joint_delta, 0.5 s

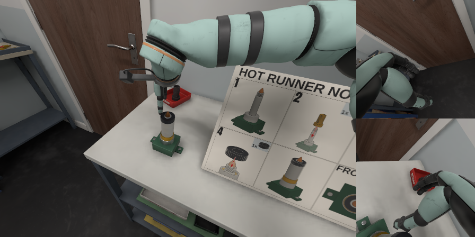R joints 139 53 -101 102 -121 87 -117, 588 -70 131, -1 0 -100, 98 -18 -1, 64, tips 16 -2 104, 17 76 106, 3 75 105. L joints 90 90 -37 103 119 -106 70, 564 341 201, 0 0 -100, -100 0 0, 51, tips 13 -7 105, 18 -71 106, 3 -71 105. Torso joints 116. Base. Head -14 24. Camera 247 -20 372, 72 -23 -66, -23 -97 8

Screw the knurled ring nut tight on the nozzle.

R499628514638502447452495t498506500m500500500 L499502501501501502499499t500500500i500500500m500500500 B500500500 E500500
